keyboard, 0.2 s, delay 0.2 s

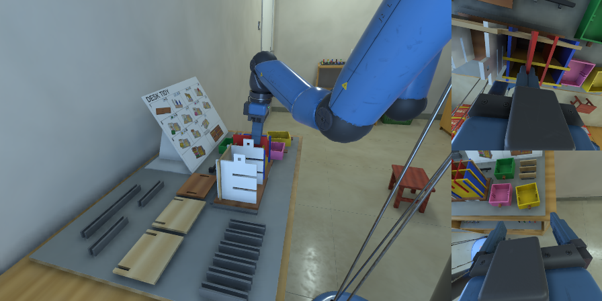R 385 267 990, -76 64 10, 13 -1 99, 94. L 86 303 740, -8 100 3, 30 0 95, 5. Base. Camera 1267, -1 42 91, 100 4 0

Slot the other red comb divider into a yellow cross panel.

L> d1 f13 x5
